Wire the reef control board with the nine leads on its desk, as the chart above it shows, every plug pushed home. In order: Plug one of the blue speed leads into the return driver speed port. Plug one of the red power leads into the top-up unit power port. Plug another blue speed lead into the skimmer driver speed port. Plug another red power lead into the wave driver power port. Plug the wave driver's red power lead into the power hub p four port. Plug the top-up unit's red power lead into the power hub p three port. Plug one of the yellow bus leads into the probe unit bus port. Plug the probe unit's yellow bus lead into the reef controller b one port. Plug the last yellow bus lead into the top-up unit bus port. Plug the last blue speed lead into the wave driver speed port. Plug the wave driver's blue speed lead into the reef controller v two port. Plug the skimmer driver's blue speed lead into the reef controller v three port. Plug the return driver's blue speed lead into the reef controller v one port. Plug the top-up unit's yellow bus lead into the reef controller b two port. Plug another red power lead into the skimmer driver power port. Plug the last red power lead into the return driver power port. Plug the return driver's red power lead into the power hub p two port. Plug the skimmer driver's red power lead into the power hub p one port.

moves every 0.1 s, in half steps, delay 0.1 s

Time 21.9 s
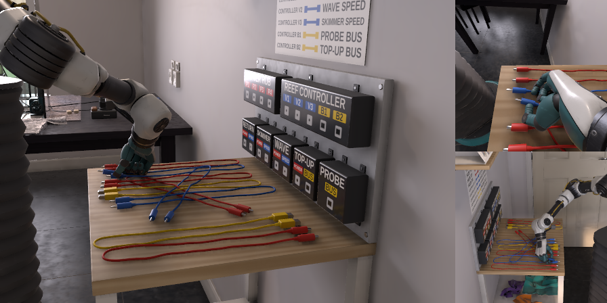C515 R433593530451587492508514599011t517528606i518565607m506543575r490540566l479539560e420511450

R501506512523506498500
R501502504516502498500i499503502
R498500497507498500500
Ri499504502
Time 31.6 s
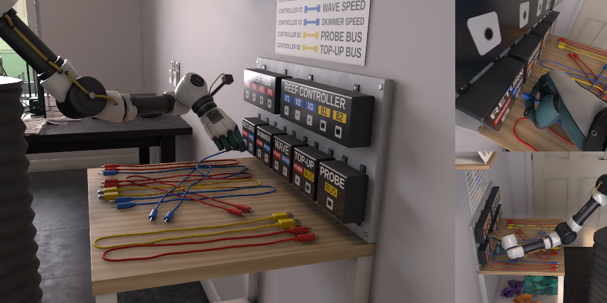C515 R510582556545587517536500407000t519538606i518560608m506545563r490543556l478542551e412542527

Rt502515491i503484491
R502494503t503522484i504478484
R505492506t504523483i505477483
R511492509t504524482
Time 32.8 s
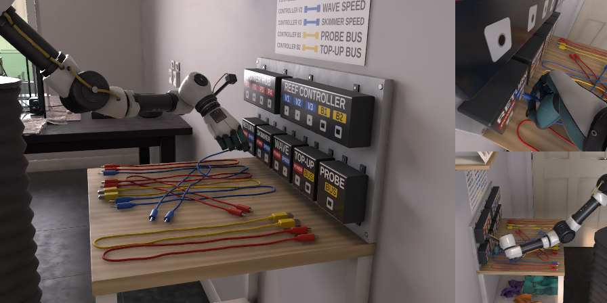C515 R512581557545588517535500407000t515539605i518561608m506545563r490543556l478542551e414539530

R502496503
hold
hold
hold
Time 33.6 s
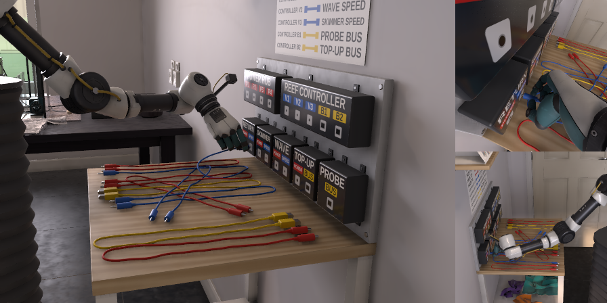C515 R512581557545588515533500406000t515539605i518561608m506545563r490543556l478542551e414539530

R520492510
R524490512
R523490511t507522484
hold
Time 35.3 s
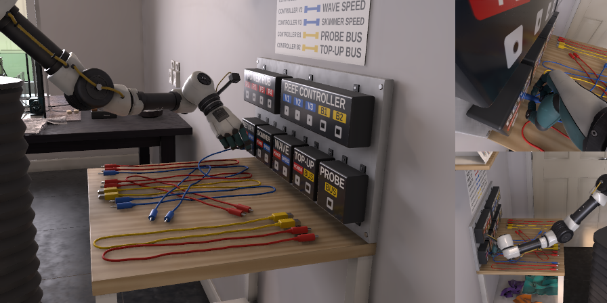C515 R514581558546587516532500405005t515535606i517565608m506545563r490543556l478542551e415537532

Ri500501500m500498508r500498507l501498505
R493492498m500500506r500499504l501499503
R482476496m500501504r500501503
R468456486r500500502l500500502
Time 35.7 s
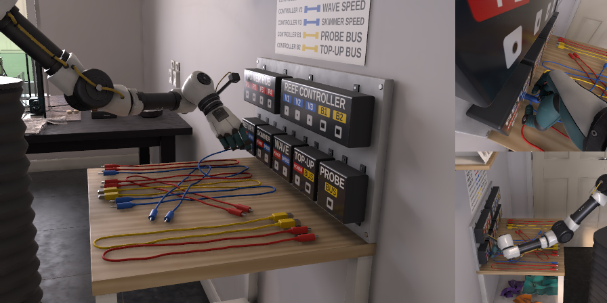C515 R514580558546587516532500405014t517526606i517568608m506543572r490541563l479539556e415538532

R449446468500504500500m500500501r500500502
R440454445502508499500m500500501l500500502
R452480421502512499500r500499501l500500502
R474504400502516499500r500499501
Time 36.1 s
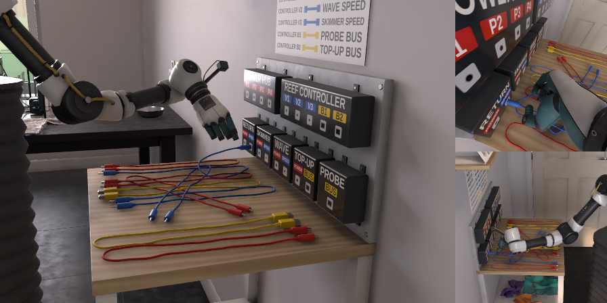C515 R504572550547587515529501404014t517526607i517568608m506544574r490541565l478539558e411544523

R487518391502518499500r500499501
R489520389500520497500
R489518389500520497500
R490514391502520499500
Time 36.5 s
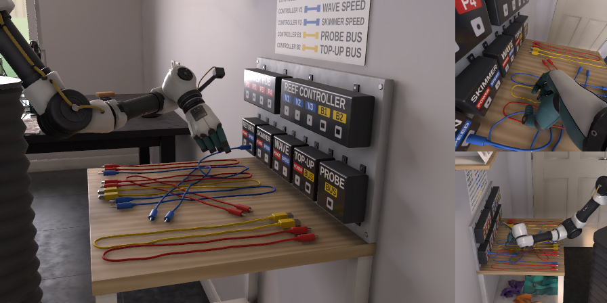C515 R502576528550586510517501401014t517526607i517568608m506544574r490540566l478539560e409548504

R493508391500520500500
R497502391498520501500
R501496390498522501500
R505496392500522503500
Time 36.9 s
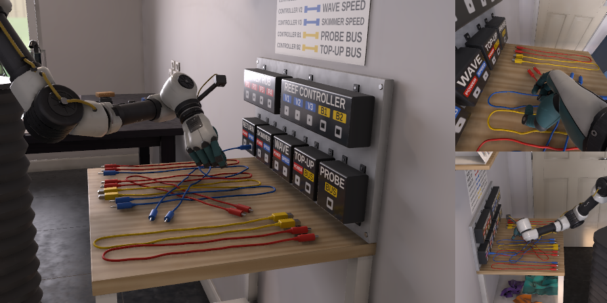C515 R501578505551586503503502400014t517526607i517568608m506544574r490540566l478539560e411543483

R503502392498524504500
R500508398498522504500
R498518422498518504500
R497524452498510501500
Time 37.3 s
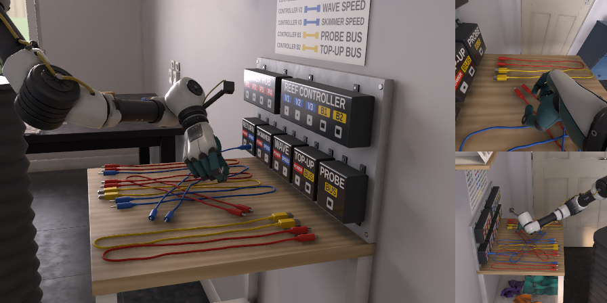C515 R501579484549587494487501401014t517526607i517568608m506544574r490540566l478539560e416532466

R497518480498506501500
hold
hold
hold
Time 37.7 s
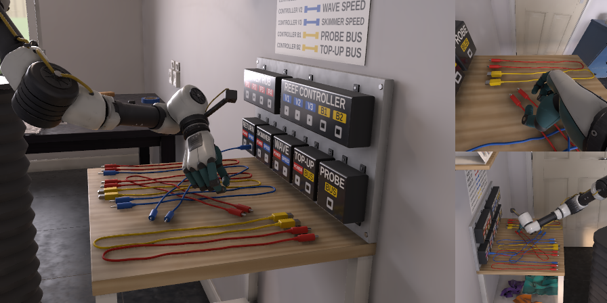C515 R501583479548587492483500401014t517526607i517568608m506544574r490540566l478539560e416531465

hold
hold
hold
R498496504
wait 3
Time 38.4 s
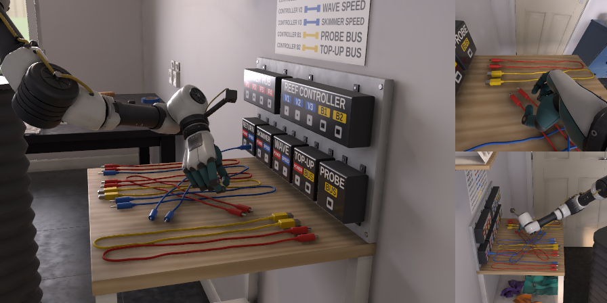C515 R501583480548587492483500401014t517526607i517568608m506544574r490540566l478539560e415531465

R513504498488500501500
R529512496480502503500
R536520498474502504500
R534520500474502504500
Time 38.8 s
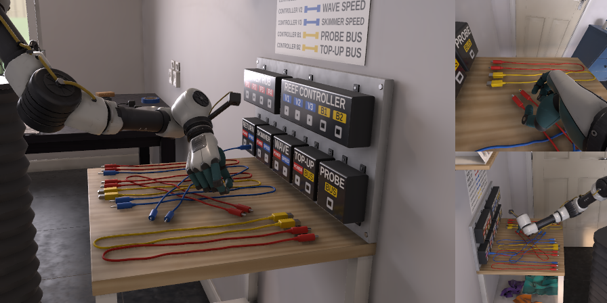C515 R504584478547587486483494402014t517526607i517568608m506544574r490540566l478539560e416535472

R526526501482500503500
R517528500
R508526497
R503518498
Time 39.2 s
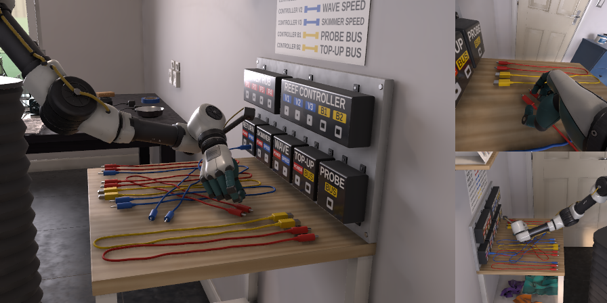C515 R510590478545586475483481403014t517526607i517568608m506544574r490540566l478539560e418540488

R499512498
R498506501
R500500503500498500500
R502500506500496500500
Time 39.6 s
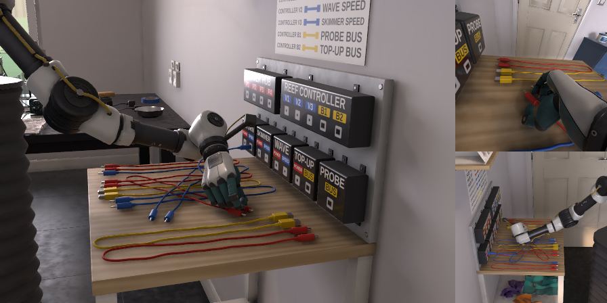C515 R511593478545586476483482403014t517527606i517568608m506544574r490540566l478539560e418540490

R506502508509494499500t500499500
R504506509520492497500
R503506510526492498500
R501508509526494498500
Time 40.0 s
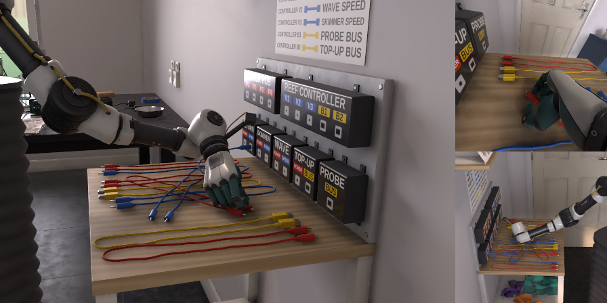C515 R512593479547587483487488402014t517527606i518567607m506544574r490540566l478539560e418540487

R498508501517498500500
R494510495509504499500
hold
Ri499501500r500501501
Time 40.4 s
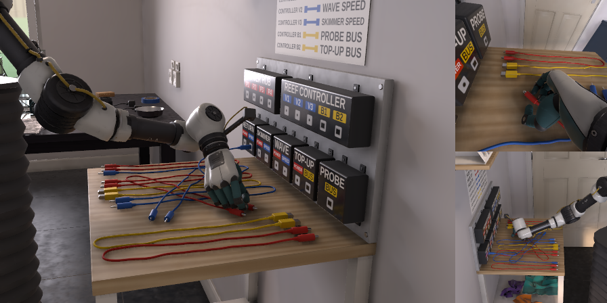C515 R513593481548587493489499401014t517526606i518567608m506544574r490540565l478539560e418538482

hold
hold
Ri499502501
hold
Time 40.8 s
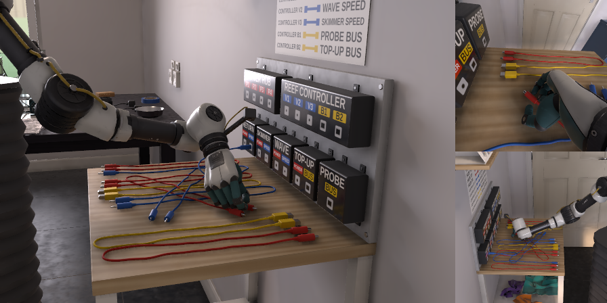C515 R513593480548587493487499401014t517526606i517567607m506544574r490540566l478539560e418538482

hold
R496510498504500509500r500501502
R496510498506500518500
R496508498505500514500m500499501
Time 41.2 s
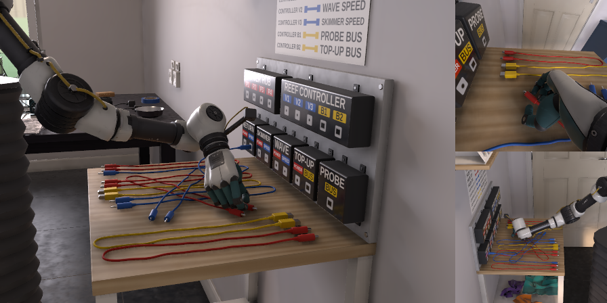C515 R512593480546588493487499401014t517526606i517567608m506544574r490540566l478539560e418538483

Ri499502500
R493506498
hold
Rm500500499r499500500
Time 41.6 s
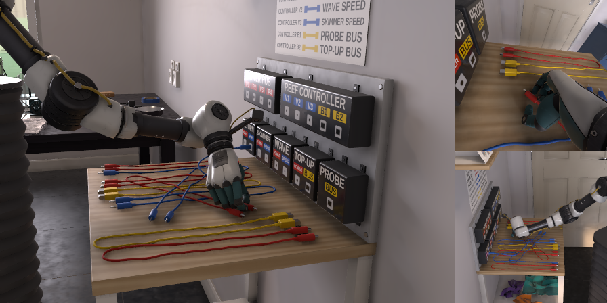C515 R512593480540591494488499401014t517526606i517568608m506543575r490541567l478539560e420537484

R494504499t500505500i500496500m500501499r500500499
R494502499
R496500498i500495500
Ri501495500
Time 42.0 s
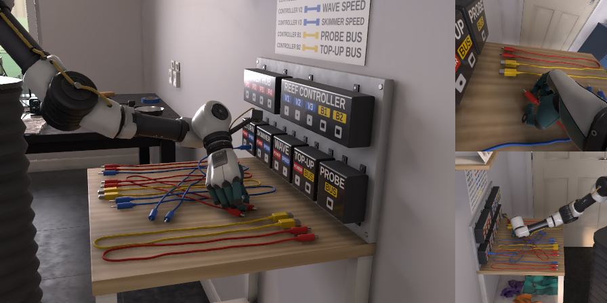C515 R512593480540591494488499401010t517530606i517565608m506543574r490540566l478539560e420537483

Rt500501500i500495500
R496500501t500502500i500495500
Rt500503500i500495500
Ri501495500
